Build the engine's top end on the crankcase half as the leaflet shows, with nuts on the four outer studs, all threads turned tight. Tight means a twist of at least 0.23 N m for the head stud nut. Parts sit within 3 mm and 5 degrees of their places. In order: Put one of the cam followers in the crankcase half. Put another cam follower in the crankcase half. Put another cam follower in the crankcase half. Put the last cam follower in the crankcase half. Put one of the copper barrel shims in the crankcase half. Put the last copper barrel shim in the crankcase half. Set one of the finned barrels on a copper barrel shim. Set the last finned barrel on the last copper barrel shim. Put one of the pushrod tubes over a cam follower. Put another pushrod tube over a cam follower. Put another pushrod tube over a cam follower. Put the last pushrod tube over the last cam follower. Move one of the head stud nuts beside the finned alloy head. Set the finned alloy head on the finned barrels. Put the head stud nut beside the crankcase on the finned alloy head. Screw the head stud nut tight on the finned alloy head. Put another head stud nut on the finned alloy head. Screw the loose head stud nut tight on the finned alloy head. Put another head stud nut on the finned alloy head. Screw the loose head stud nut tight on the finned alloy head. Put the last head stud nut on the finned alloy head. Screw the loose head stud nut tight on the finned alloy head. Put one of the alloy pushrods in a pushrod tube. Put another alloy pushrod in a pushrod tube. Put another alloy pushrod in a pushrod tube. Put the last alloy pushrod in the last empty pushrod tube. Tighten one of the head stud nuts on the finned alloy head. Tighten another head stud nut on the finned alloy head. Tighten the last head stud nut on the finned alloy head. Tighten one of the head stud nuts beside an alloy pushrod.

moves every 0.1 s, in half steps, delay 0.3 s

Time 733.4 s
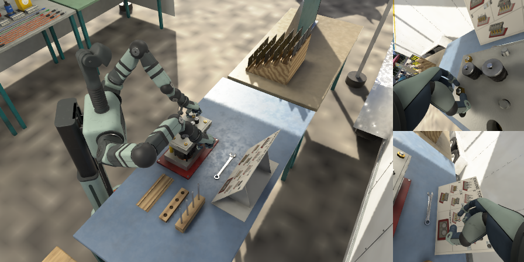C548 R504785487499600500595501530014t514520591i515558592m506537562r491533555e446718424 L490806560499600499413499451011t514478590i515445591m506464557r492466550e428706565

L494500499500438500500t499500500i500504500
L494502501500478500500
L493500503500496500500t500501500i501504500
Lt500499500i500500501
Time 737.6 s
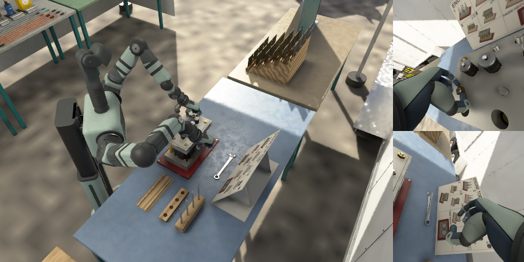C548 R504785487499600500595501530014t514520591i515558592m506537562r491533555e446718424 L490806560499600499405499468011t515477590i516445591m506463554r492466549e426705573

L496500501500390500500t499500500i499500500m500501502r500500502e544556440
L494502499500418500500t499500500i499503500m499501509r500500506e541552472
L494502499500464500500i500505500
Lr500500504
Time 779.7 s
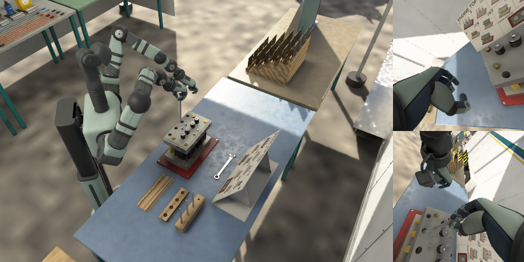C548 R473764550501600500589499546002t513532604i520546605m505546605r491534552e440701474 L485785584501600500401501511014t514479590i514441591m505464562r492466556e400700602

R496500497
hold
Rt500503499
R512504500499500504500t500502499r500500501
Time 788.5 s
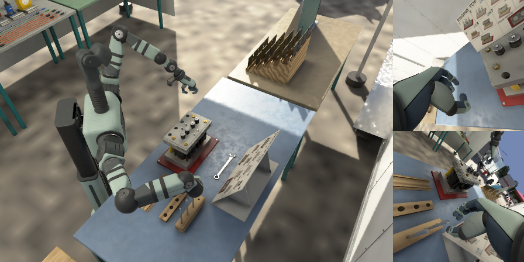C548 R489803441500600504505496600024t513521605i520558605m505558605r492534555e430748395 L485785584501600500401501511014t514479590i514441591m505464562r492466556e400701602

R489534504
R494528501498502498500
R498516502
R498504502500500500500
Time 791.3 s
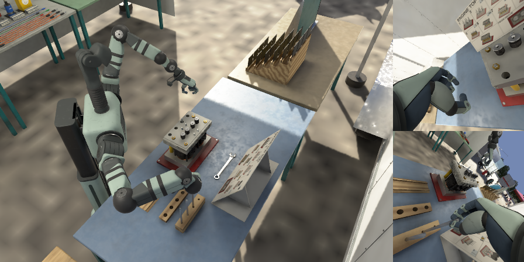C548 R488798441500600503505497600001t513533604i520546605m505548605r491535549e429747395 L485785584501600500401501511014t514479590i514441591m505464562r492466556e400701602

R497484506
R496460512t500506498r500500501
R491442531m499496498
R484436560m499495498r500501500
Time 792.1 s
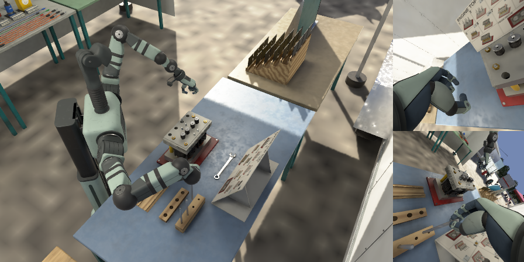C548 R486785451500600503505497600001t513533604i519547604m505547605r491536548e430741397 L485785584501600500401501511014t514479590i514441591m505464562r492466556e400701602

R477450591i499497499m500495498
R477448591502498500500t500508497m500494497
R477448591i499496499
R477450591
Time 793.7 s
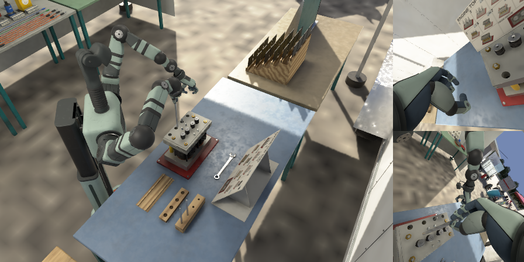C548 R467746532500600502504498600001t513533604i520546605m505548605r491536547e446708442 L485785584501600500401501511014t514479590i514441591m505464562r492466556e400701602

R496538499
Rt500505499
Ri499498499
Rt499506498m500496498
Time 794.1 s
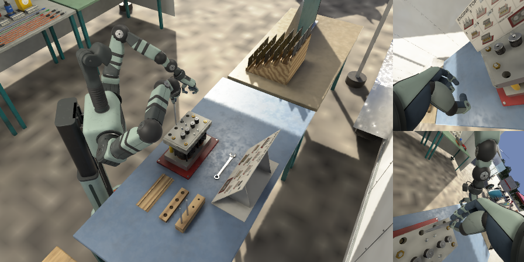C548 R465759539499600501504499600001t513533604i520546605m505547605r491536548e452711445 L485785584501600500401501511014t514479590i514441591m505464562r492466556e400701602

R498500498m500496499
R498500500t499504499i500499500m500497499
R495500503t499503499
R493500505r500499501
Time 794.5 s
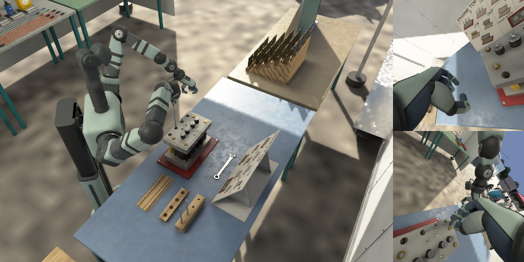C548 R465760539500600502504498600001t513533604i519546605m505547605r491536548e452712445 L485785584501600500401501511014t514479590i514441591m505464562r492466556e400701602

Rt500503499m500497499
Rt500502499i500500499m500498499r500499502
Ri500501500r500500502
Rt500501500r500500502
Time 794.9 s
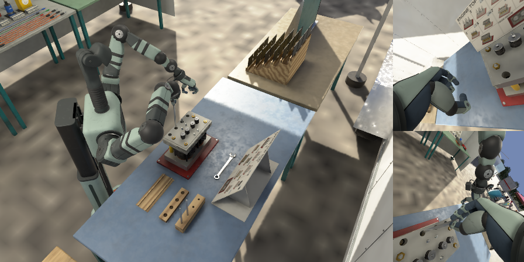C548 R465761540500600502504498600001t512533604i520546605m505548605r491535549e452711446 L485785584501600500401501511014t514479590i514441591m505464562r492466556e400701602

Rt500504499i500499500m500497499
Rt500507498i499497499m500496498
R496500497t500506498r500500498
R497500495i500498499
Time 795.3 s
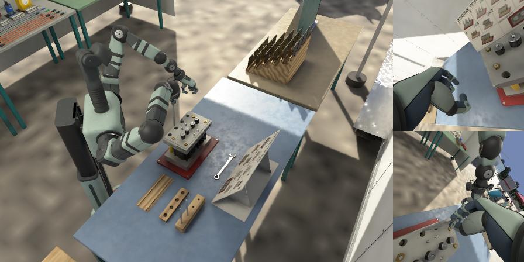C548 R465761540500600502504498600002t513532604i520547605m505548605r491535551e452711446 L485785584501600500401501511014t514479590i514441591m505464562r492466556e400701602

Rt500504499m500497499
Ri500499500
Rr500500501
Rt499503499
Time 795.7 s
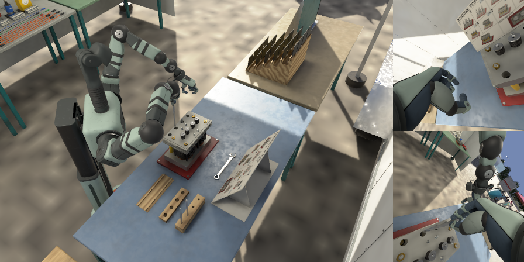C548 R464761539500600502504498600001t513533604i520546605m505547605r491535549e452712446 L485785584501600500401501511014t514479590i514441591m505464562r492466556e400701602

R500506498t499502500m500498499
R503514496i500499500r500500501
R501518496t500501499i499500500r500500502
R499518496i500501500m500499499
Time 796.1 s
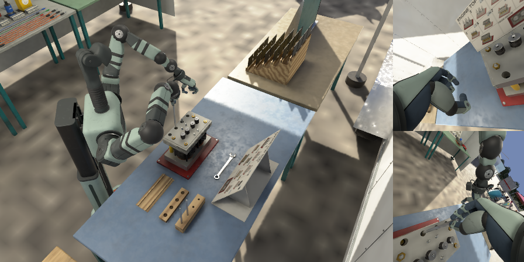C548 R465761539500600502504498600001t513533604i520546605m505547605r491535550e452712446 L485785584501600500401501511014t514479590i514441591m505464562r492466556e400701602

R496512497t500501499r500499502
hold
Rt500505499i499497499m500498500
Rt501509497i499495498m500497499r500501498
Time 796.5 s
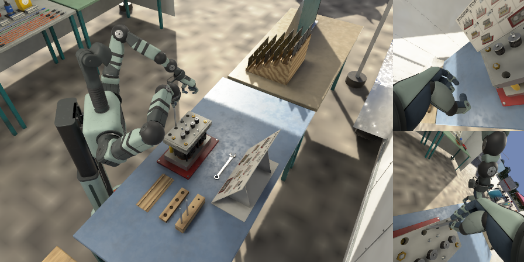C548 R465765539500600502504498600003t513532604i520547605m505547605r491535552e453713445 L485785584501600500401501511014t514479590i514441591m505464562r492466556e400701602

R498500498t501510497m500496499r500500498
R498496498t501507498m500497499r500500498
R498486498i499497499r500500498
R498480500t500505498r500500498
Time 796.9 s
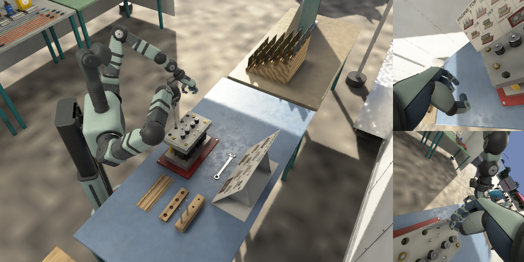C548 R465765539500600502504498600001t513533604i520546605m505546605r491534551e453713445 L485785584501600500401501511014t514479590i514441591m505464562r492466556e400701602

R498486500t500504499i499498499m500498499r500501498
R498494500t500503499r500501499
Rm500499499r500501500
Rr500500501
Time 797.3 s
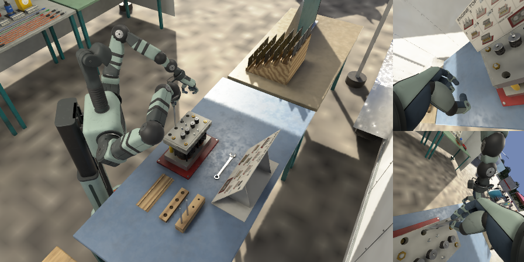C548 R465762539500600502504498600001t513533604i520547605m505546605r491534549e452712445 L485785584501600500401501511014t514479590i514441591m505464562r492466556e400701602

R501498496
R507498493t500505498i500497499m500498499
R510500491t500506498i499496499m500497499
R505500495r500500499
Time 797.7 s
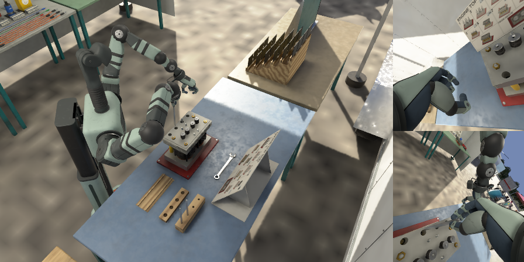C548 R465762539500600502504498600001t513533604i520547605m505547605r491535549e452712445 L485785584501600500401501511014t514479590i514441591m505464562r492466556e400701602

Rt500507498i499495499r500501499
Rt500506498r500501498
Ri500497499
Rt500503499m500499499
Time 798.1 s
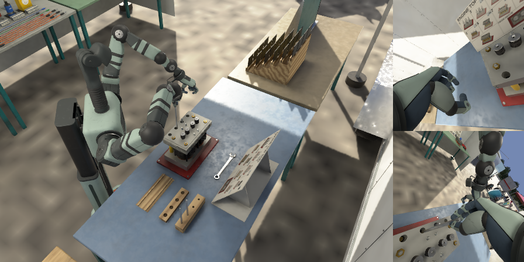C548 R467762538500600502504498600001t513533604i520547605m505546605r491535549e452712445 L485785584501600500401501511014t514479590i514441591m505464562r492466556e400701602

R494498499t500502499i499498499r500499501
R490498500t500502500m500499500r500499502
Rt500503499r500499503
Rt500505499
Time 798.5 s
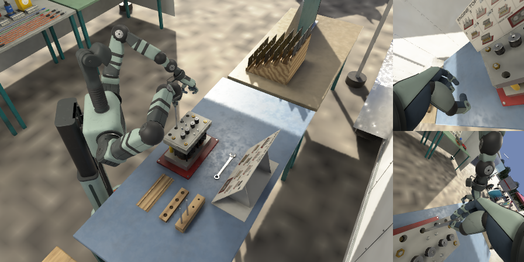C548 R467762538500600502504498600001t513533604i520546605m505547605r491536548e452712445 L485785584501600500401501511014t514479590i514441591m505464562r492466556e400701602

Rt500504499
Rt500502499i500498499
R498502498i500499500r500500501
R501508494t500501500m500500499
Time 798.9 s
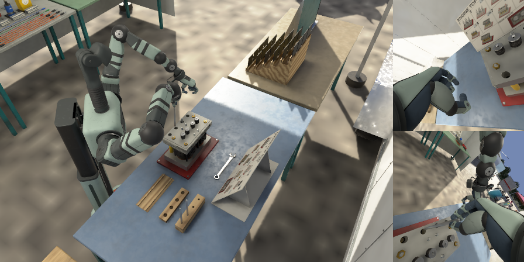C548 R466762538500600502504498600001t513533604i520547605m505547605r492535551e452712445 L485785584501600500401501511014t514479590i514441591m505464562r492466556e400701602

R502516490t500502500r500499502
R501520492i499498499m500499499
R499520496
Ri500499499
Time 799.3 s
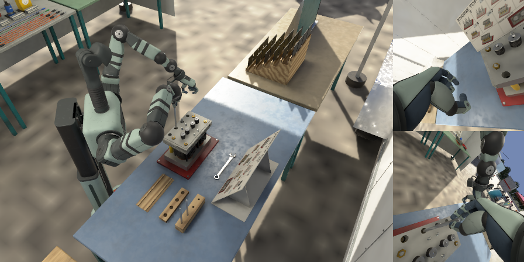C548 R466764537500600502504498600002t513532605i520547606m505547605r492535552e453713444 L485785584501600500401501511014t514479590i514441591m505464562r492466556e400701602

R498504498t500502499m500500501
hold
Rr500500501
Rt501503499m500498499
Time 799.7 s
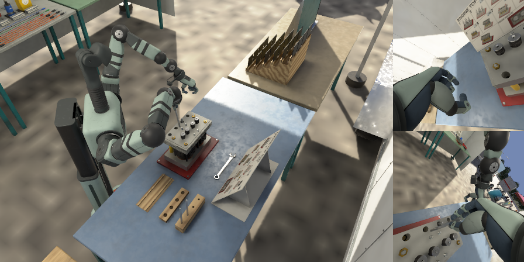C548 R466767537500600502504498600002t512532605i520547605m505547605r492534553e453714444 L485785584501600500401501511014t514479590i514441591m505464562r492466556e400701602

R495502505498500500500t501505499i499498500r500501499
R491506519492500497500m500497499
R489510531487500494500t500506498i499497499r500500498
R486514538483500495500t500504498m500498499r500500498
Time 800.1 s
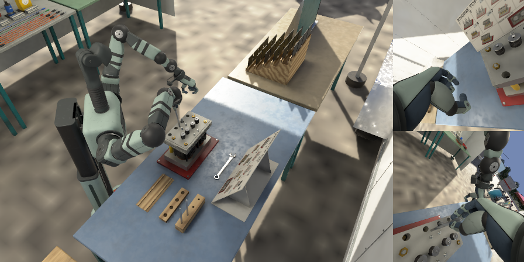C548 R466767537500600501504499600002t513532604i520547605m505547605r492534553e453714444 L485785584501600500401501511014t514479590i514441591m505464562r492466556e400701602

R486516536483500495500t500503499i500498499m500500499e499488567
R489516529487500496500t500502500i500499500
R493516517490500496500t500505499i499497499m500499500
R497518504t500507498i499496499m500498500r500501499
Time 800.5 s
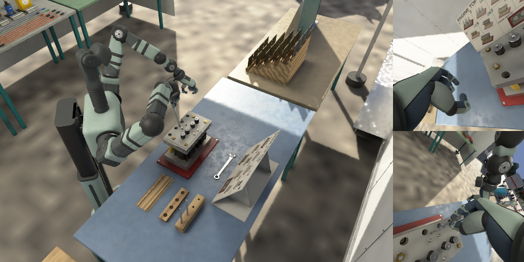C548 R464769545504599490504510599001t513533604i520547605m505546605r492535551e452710457 L485785584501600500401501511014t514479590i514441591m505464562r492466556e400701602

R499518494t500506498
R500520490t500504499i499497499
R500520488504500501500t500503499i499498499
R502520486506500501500t500502500i499499500m500499500r500499501
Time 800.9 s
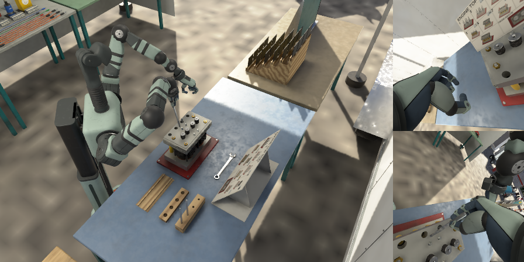C548 R463772547505599486504514599000t513534604i520547605m505547605r491535550e452709462 L485785584501600500401501511014t514479590i514441591m505464562r492466556e400701602

R502516486506500503500t500501499i500499500r500499502
Rm501500500
Rt500501499r500500502
R496500497t500501500r500500502
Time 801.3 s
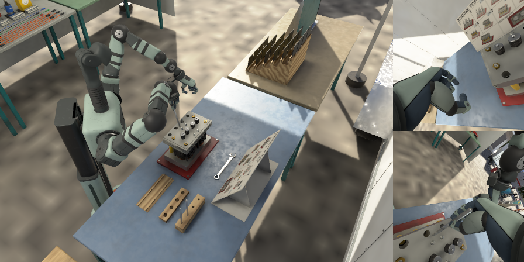C548 R464776545504599489504511599002t513533605i520548606m505547605r492535550e454712459 L485785584501600500401501511014t514479590i514441591m505464562r492466556e400701602

Rt500504499i499498499m500499500
R499502492504500501500t500505499i499497499r500500499
R504508478514500502500
R508514467520500503500t500503499i499498499
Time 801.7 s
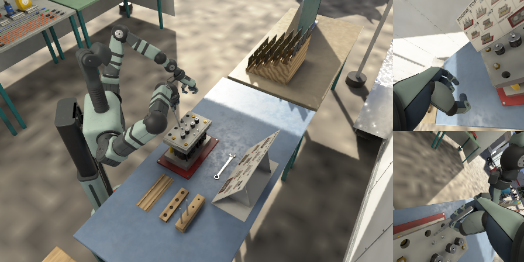C548 R464776545504599489504511599002t513532604i520548606m505547605r492535553e455712458 L485785584501600500401501511014t514479590i514441591m505464562r492466556e400701602

R509522459522500504500
R506536466519500505500t500501499
R501554482r500500501
R499566496t500504499
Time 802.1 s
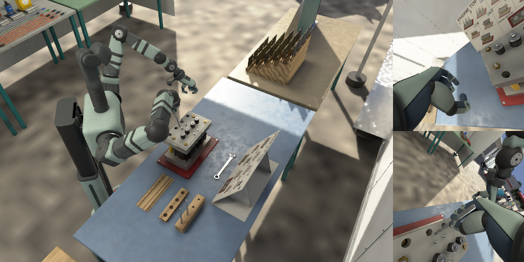C548 R465779540502600502504498600002t513533604i520548605m505547605r492535551e457718446 L485785584501600500401501511014t514479590i514441591m505464562r492466556e400701602

R498568502t501508498i500496499m500498499r500500499
R498562502t501510497i499495499m500497498r500500498e523538508
R498554498
R498542498t500505498r500500498
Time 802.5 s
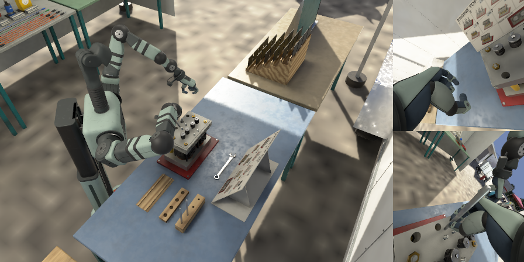C548 R465792538500600507504493600003t513532604i520548605m505546605r492535552e462725444 L485785584501600500401501511014t514479590i514441591m505464562r492466556e400701602

R496530497t499494502i501501501m500502502r500500505
R496518497
Ri501501500m500502501r500500505
R498500500r500500502
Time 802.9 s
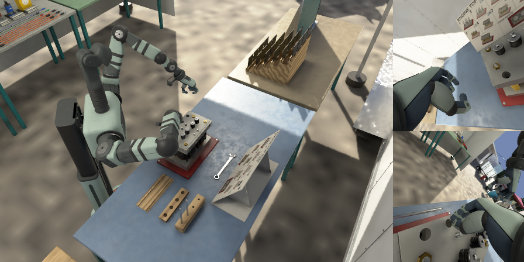C548 R465802538500600506504494600000t513536603i519545605m505545604r492534551e465731445 L485785584501600500401501511014t514479590i514441591m505464562r492466556e400701602

hold
hold
hold
Rt500497500i500503500m500503500
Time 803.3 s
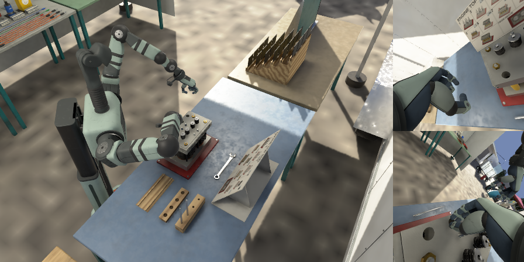C548 R465803538500600507504493600002t512532605i520546605m505547605r492534556e465731445 L485785584501600500401501511014t514479590i514441591m505464562r492466556e400701602

Rt500494500i500507500m500506500
Rt500493500i500507500m500507500
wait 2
Rt501498500
R498492498t501498500
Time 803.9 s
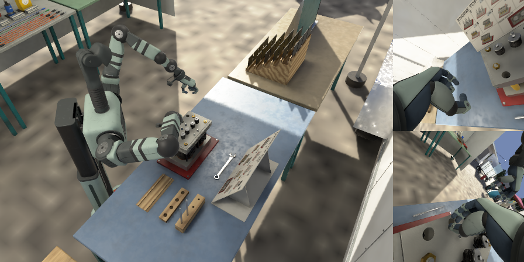C548 R465803538500600507504493600013t512527605i520553605m505553605r492534556e465731445 L485785584501600500401501511014t514479590i514441591m505464562r492466556e400701602

R498476498
R498464498t500499500
R498462500t500501500
R498472500
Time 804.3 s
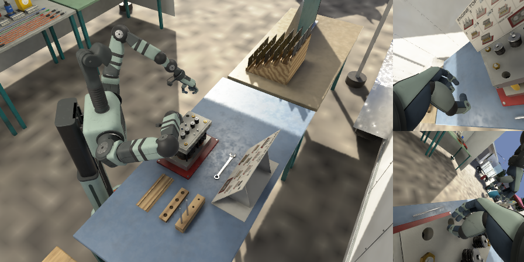C548 R465800538500600506504494600017t513524605i520554605m505554605r492534556e465730445 L485785584501600500401501511014t514479590i514441591m505464562r492466556e400701602

R498486498
hold
hold
hold
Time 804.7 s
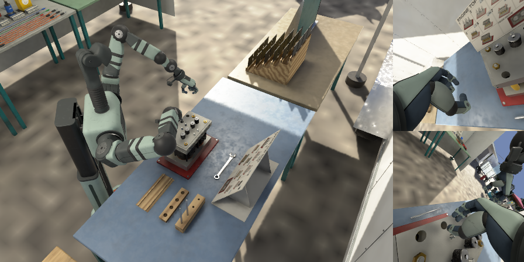C548 R465795538500600507504493600017t513525605i520554605m505554605r492534556e463727444 L485785584501600500401501511014t514479590i514441591m505464562r492466556e400701602

R498480498500502498500
R499462496500506498500
R504466487499516496500
R512480478497526493500
R517486472497530491500
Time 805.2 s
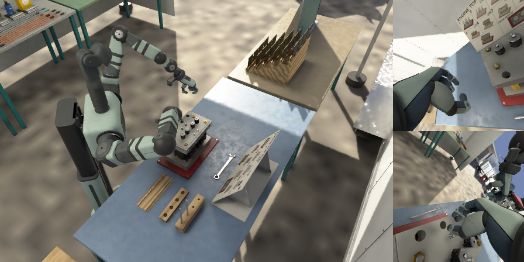C548 R466792538501600507505493600016t513525605i520554605m505554605r492534556e461725443 L485785584501600500401501511014t514479590i514441591m505464562r492466556e400701602

R517488470495532491500e487482494
R515488472495532491500
R514488476495530491500
R510490479495524493500
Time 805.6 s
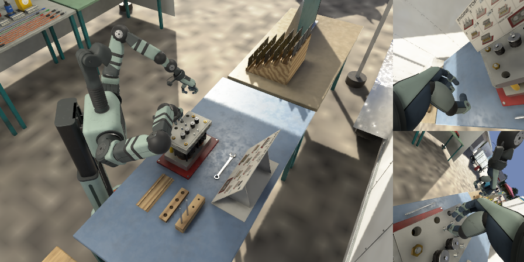C548 R469787533507600504524495597016t513525605i520554605m505554605r492534556e457720441 L485785584501600500401501511014t514479590i514441591m505464562r492466556e400701602

R506492487497516495500
R503496492498508498500
hold
hold
